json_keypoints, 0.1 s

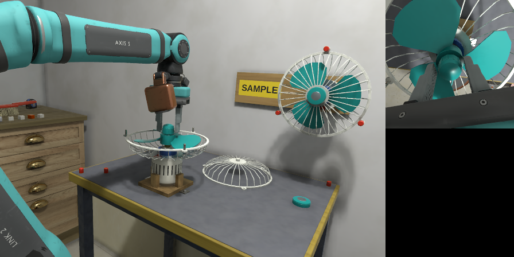R 356 -2 1031, 0 0 -100, 37 -93 0, 44. Camera -216 -491 1185, 80 56 -20, 58 -81 6
{"arm": {"points": [356.1, -1.8, 1151.4, 344.0, 28.2, 1031.5, 368.1, -31.5, 1031.4]}}

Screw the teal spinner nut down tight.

{"arm": {"points": [355.8, -2.1, 1150.7, 329.1, 16.2, 1030.8, 382.2, -20.2, 1030.6]}}
